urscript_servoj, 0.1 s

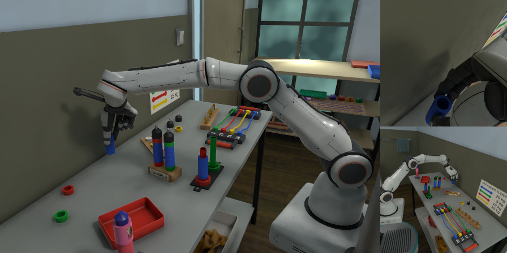R joints -33 42 56 -62 79 78, 786 322 101, 21 16 -96, 63 -77 1, 26, tips 21 42 177, 33 90 178, 9 89 178, -14 57 87, -30 57 78. Torso joints 347. Base. Camera -74 828 567, 61 -68 -41, -75 -66 -1
servoj([-0.5740, 0.7412, 0.9833, -1.0747, 1.3806, 1.3541])
rq_move(207)
set_thumb([0.021, 0.042, 0.177])
set_index([0.033, 0.090, 0.178])
set_middle([0.009, 0.089, 0.178])
set_ring([-0.014, 0.057, 0.087])
set_little([-0.030, 0.057, 0.078])
set_torso([0.347])
set_base([0.000, 0.000, 0.0000])

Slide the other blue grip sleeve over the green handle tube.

servoj([-0.5760, 0.6931, 0.9449, -1.0910, 1.4766, 1.2680])
rq_move(235)
set_thumb([0.022, 0.051, 0.175])
set_index([0.033, 0.084, 0.177])
set_middle([0.009, 0.085, 0.176])
set_ring([-0.014, 0.058, 0.084])
set_little([-0.030, 0.058, 0.076])
